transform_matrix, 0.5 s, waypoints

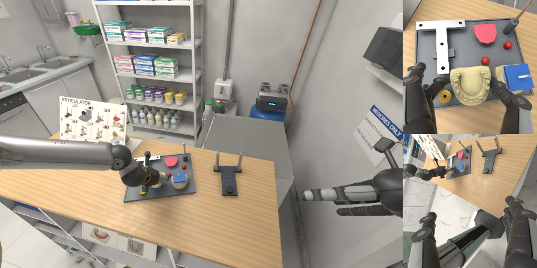R 392 -185 365, 20 64 -74, 42 -74 -52, 126, tips 0 -75 145, 23 74 147, 0 74 147, -23 74 147. L 547 330 69, 55 11 -83, 21 -98 1, 66, tips 0 44 145, 23 -85 141, 0 -39 146, -23 -85 141. Base. Camera 138 21 695, 76 19 -62, 24 -97 0
right matrix: 0.884 0.422 0.199 0.392 0.210 -0.740 0.639 -0.185 0.417 -0.523 -0.743 0.365; gripper: 0.126; thumb: 0.000 -0.075 0.145; index: 0.023 0.074 0.147; middle: 0.000 0.074 0.147; ring: -0.023 0.074 0.147
left matrix: 0.809 0.205 0.550 0.547 0.174 -0.979 0.109 0.330 0.561 0.007 -0.828 0.069; gripper: 0.066; thumb: 0.000 0.044 0.145; index: 0.023 -0.085 0.141; middle: 0.000 -0.039 0.146; ring: -0.023 -0.085 0.141
base: 0.000 0.000 0.000

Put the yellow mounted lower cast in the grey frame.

right matrix: 0.883 0.422 0.203 0.392 0.209 -0.743 0.636 -0.185 0.420 -0.519 -0.744 0.365
left matrix: 0.809 0.206 0.550 0.547 0.175 -0.978 0.110 0.330 0.561 0.007 -0.828 0.075; gripper: 0.051; thumb: 0.000 0.020 0.141; index: 0.023 -0.078 0.145; middle: 0.000 -0.004 0.137; ring: -0.023 -0.078 0.145
